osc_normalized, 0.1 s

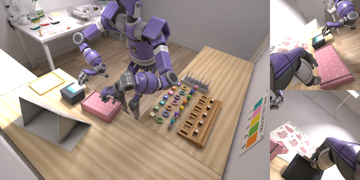R 491 -98 82, 87 4 -50, 50 2 87, 0, tips 15 40 124, 23 53 126, 6 53 125, -10 40 62. L 520 222 164, 0 0 -100, -37 93 1, 31, tips 15 -24 125, 23 -70 126, 6 -70 125, -10 -40 66. Base. Camera 933 670 838, -60 -41 -69, -63 77 9

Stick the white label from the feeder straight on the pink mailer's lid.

[-0.012, 0.002, 0.043, 0.000, 0.000, 0.000, 0.99, 0.000, 0.000, 0.000, 0.000, 0.000, 0.000, 0.000, 0.000, 0.000, 0.000, 0.000, -0.011, 0.000, 0.000, 0.000, 0.000, 0.000, 0.000, 0.35, 0.000, 0.000, 0.000, 0.000, 0.000, 0.000, 0.000, 0.000, 0.000, 0.000, 0.000, 0.000, 0.000, 0.000, 0.000]
